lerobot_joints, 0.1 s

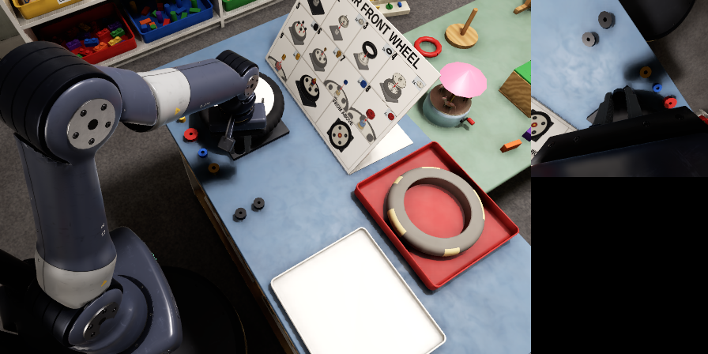R joints -24 30 92 0 59 -42, 446 174 91, -2 0 -100, -91 41 1, 23. Torso joints 412. Base. Camera 249 -266 843, 24 41 -88, 86 -51 0
{"j1.pos": -24.0, "j2.pos": 30.0, "j3.pos": 91.8, "j4.pos": 0.4, "j5.pos": 59.0, "j6.pos": -41.8, "grip.pos": 21, "t1.pos": 412.1, "forward.pos": 0.0, "left.pos": 0.0, "turn_left.pos": 0.0}

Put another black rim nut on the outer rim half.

{"j1.pos": -24.9, "j2.pos": 32.1, "j3.pos": 85.4, "j4.pos": 0.4, "j5.pos": 62.9, "j6.pos": -64.4, "grip.pos": 1, "t1.pos": 412.1, "forward.pos": 0.0, "left.pos": 0.1, "turn_left.pos": 0.0}
